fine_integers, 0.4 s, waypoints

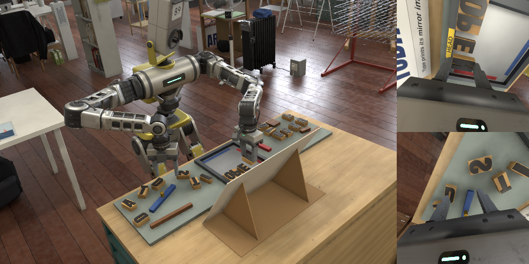R 392 -259 76, 1 0 -100, 67 74 0, 64. L 533 37 76, 0 0 -100, -100 0 0, 50. Base. Camera 1405 -774 904, -71 48 -51, 60 79 -10
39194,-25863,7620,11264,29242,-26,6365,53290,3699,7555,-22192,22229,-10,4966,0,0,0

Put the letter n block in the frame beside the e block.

39208,-25856,7644,11275,29238,-27,6365,53287,3684,5741,-22181,22239,-7,4178,46,-4,-13
